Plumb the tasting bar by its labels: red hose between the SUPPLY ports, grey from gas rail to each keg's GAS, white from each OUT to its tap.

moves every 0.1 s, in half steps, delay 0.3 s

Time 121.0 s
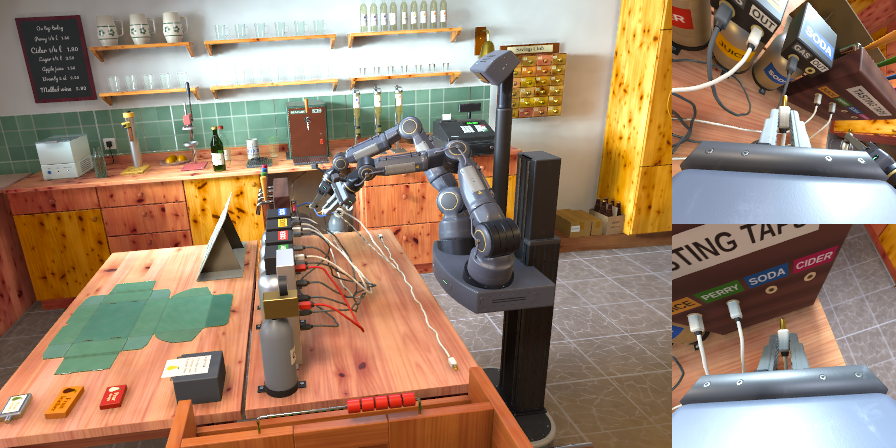C519 R463660769444583506511500599015e568582759 L479643698434571523474449582015e596594679

R471516498502482501500 L443532504506514502500e427528478
R482510499500486500500 L457522498504510501500
R490504499500492500500 L476512497
R496500499 L490506497502502501500
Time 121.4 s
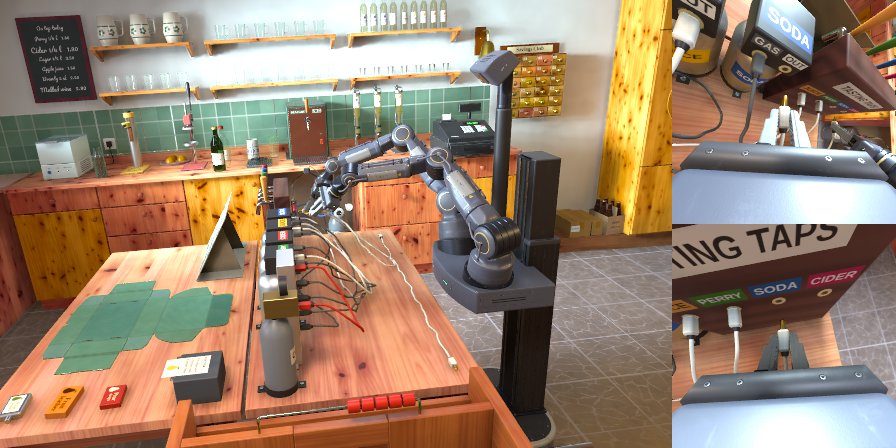C519 R454665769443582497495500600015e562591765 L466648708436568536486444582015e581599676

hold
hold
hold
hold
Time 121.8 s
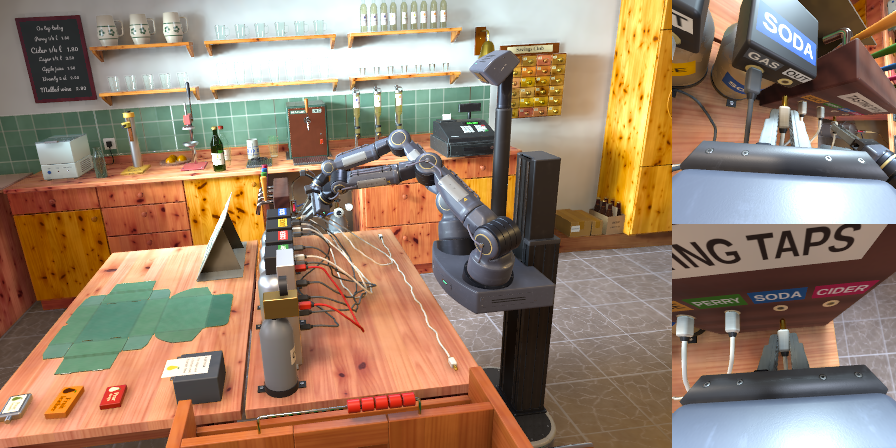C519 R451667770444582493488500599015e559595767 L459652708438567540490443581015e573602674

hold
R503496497
L503498497
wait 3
R497498497 L495496496
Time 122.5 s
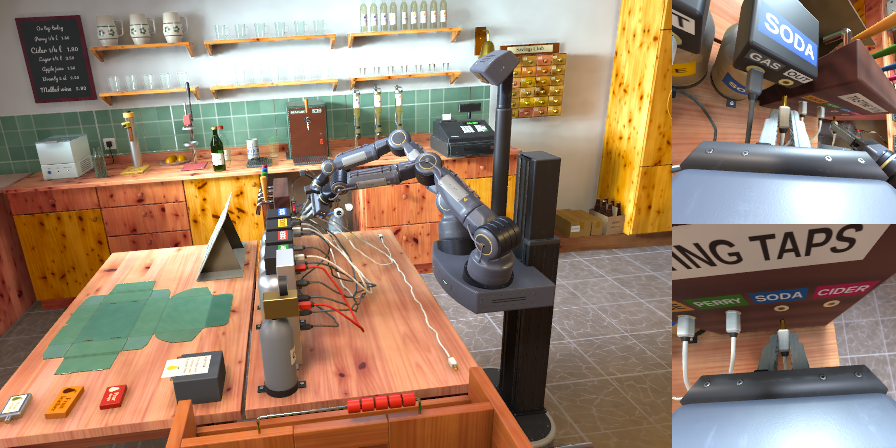C519 R451667769444582493488500599015e559595766 L459652708438567540490442581015e573602673

R490498497 L485496494
R485500495 L479498492
R480498496 L479498494499500502500
R476496495499500502500 L478498496
R473496494501500504500 L473498494
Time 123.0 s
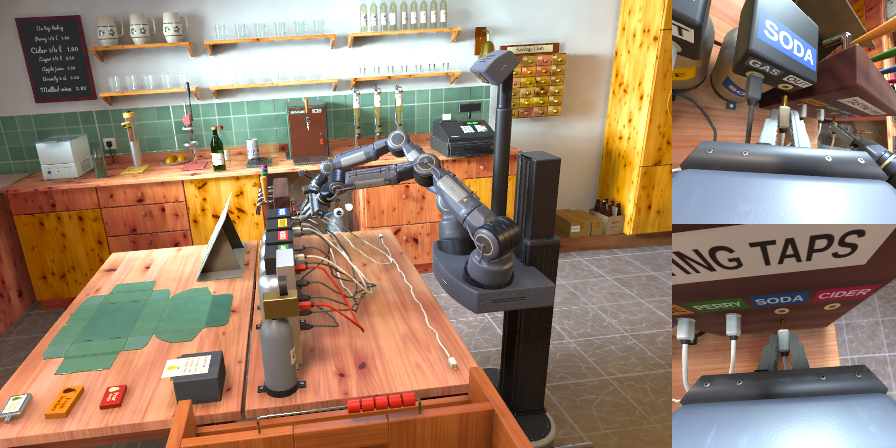C519 R450667769444582493488500599015e558596766 L457652707438567540490442581015e571602673

R467498490500500506500 L464498487501498504500
R458500486500500506500 L456498479500496506500
R459500484500500506500 L453498476
R457500483500500508500 L450498473500494508500
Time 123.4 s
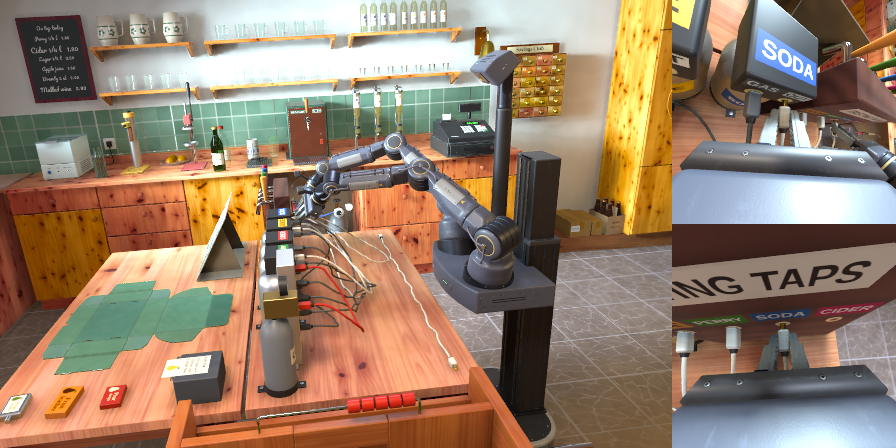C519 R445667768443582493488500599015e554599765 L452652707438567540491443582015e566606671

R461500484 L452498473
hold
hold
R467500486 L457498477
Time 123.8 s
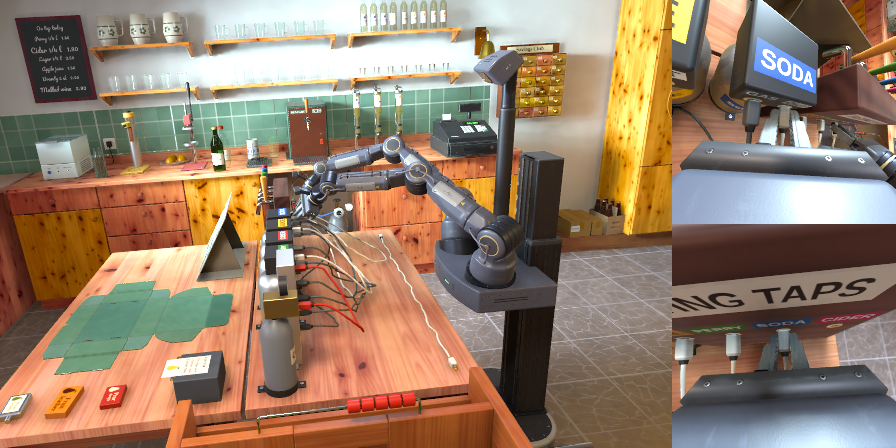C519 R443667768443582494489500599015e551602764 L450652707438567541491443582015e561609668

R481500492498500506500 L475498486500496506500
R496498499498500501500 L497498497501498502500e519494514
R504498499498500499500 L506496502499498502500e520494516
R506498500 L510496501500500500500e517494511
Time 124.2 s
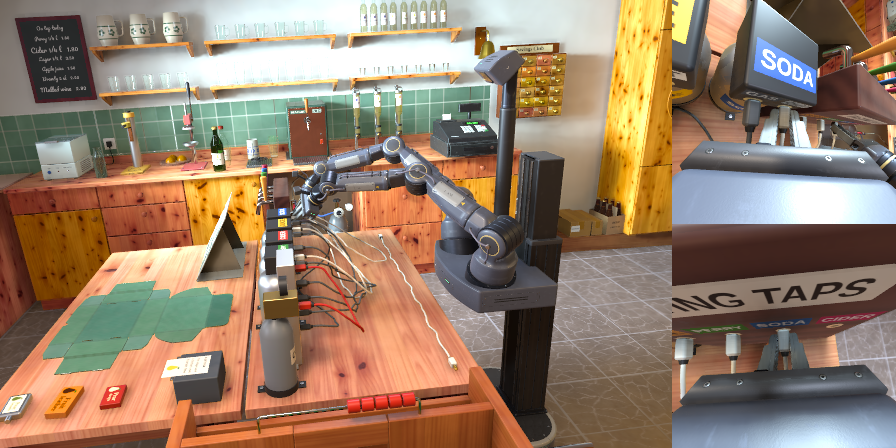C519 R443667768443582494489499599015e550602764 L450652707438567541491443581015e561609668

R505498497500498500500 L509496498e508496507
Le503498503
hold
hold
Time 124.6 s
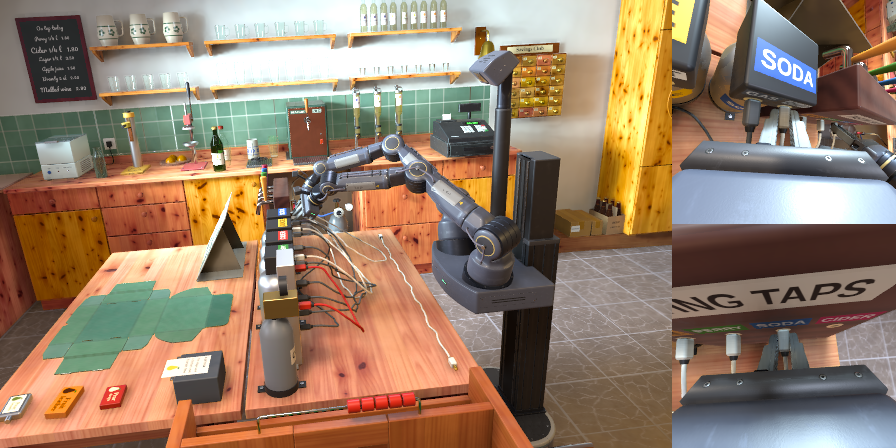C519 R443667768443582493488500599015e552600764 L450652707438567541491442581015e564607670

hold
R507498498501500498500 L510496501500500500500
hold
hold
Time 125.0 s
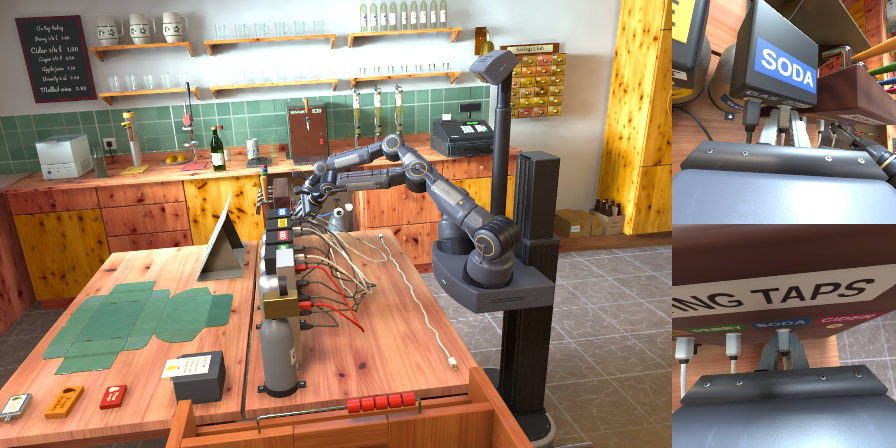C519 R443667768443582493488500599015e553599765 L450652707438567541491442581015e564607670

hold
R504496499500500500500 L505496497500500500500
hold
R504496499
hold
